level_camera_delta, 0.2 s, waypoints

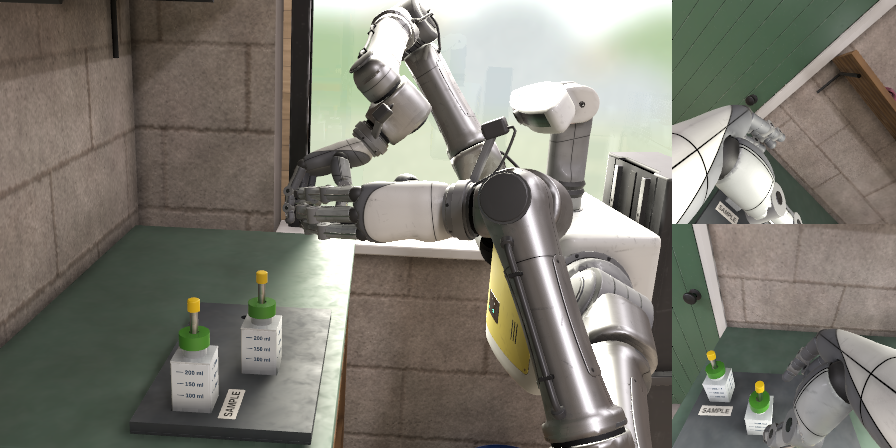R -27 338 1155, -17 87 -46, -94 0 34, 37, tips 13 14 134, 16 88 136, 7 47 80, -11 44 71. L 25 226 888, -42 14 90, 90 -9 43, 104, tips 9 10 133, 25 -112 135, 7 -113 135, -11 -113 131. Camera 1466, 1 29 96, 100 -3 0

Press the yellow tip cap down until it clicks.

R522489516500500500501t500499500i500501500m500500500r500500500 L500500500500500500500
